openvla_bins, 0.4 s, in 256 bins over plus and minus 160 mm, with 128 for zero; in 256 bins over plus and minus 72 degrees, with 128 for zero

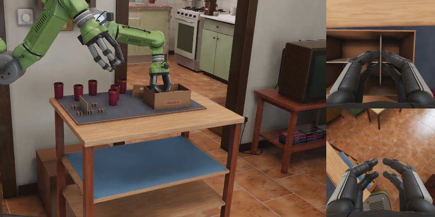R -151 -141 1249, 57 81 13, -26 33 -91, 10, tips 18 -13 147, 18 13 146, -18 13 146, -18 -13 146. L -9 -70 1887, 9 100 1, -90 9 -42, 0, tips 18 6 145, 18 -7 145, -18 -6 145, -18 6 145. Base. Camera 618, 6 -94 -33

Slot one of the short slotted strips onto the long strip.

128 128 128 128 128 128 20 128 128 128 128 128 128 128 128 128 128 128 128 128 132 129 128 128 128 0 128 128 128 128 128 128 128 128 128 128 128 128 128 128 128
